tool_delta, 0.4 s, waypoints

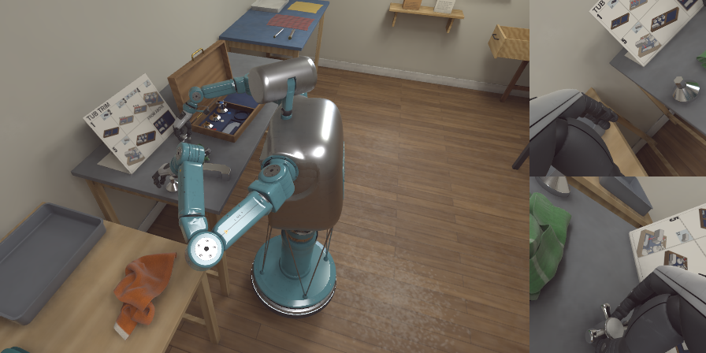R -386 974 1280, 0 100 0, -78 0 -63, 12, tips 15 27 125, 15 65 126, 7 43 74. L -299 802 770, 0 100 0, 92 0 -40, 96, tips 15 12 123, 21 -106 124, 4 -106 125. Base. Camera 1824, 1 69 72, 100 -1 0

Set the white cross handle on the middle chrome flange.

R500500494500500500488t502513496i503485495m500500496 L500500499501500499500 B500500500
